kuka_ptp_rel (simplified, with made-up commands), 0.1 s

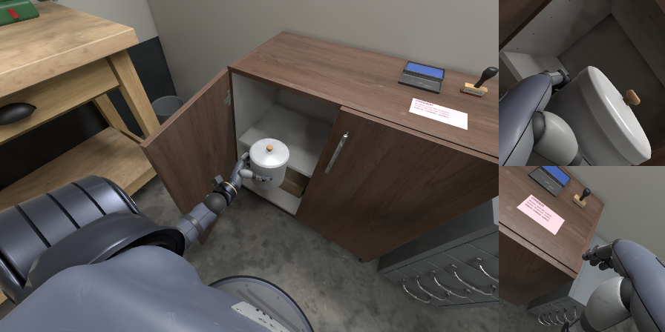R joints 107 51 -66 104 80 -101 50, 520 -235 969, 0 0 -100, 100 0 0, 96, tips 15 -12 123, 21 106 124, 4 106 125, -13 107 122, -28 104 102. L joints -18 14 1 101 0 9 105, 512 252 574, 75 -66 3, -66 -75 -2, 96, tips 15 15 120, 20 -117 116, 3 -118 118, -13 -117 115, -29 -110 99. Torso joints 418. Camera 113 43 1123, 51 35 -78, 56 -83 0

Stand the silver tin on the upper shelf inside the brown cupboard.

L: PTP_REL {A1 1.19, A2 0.12, A3 -0.28, A4 -0.96, A5 0.12, A6 -0.18, A7 -0.01}
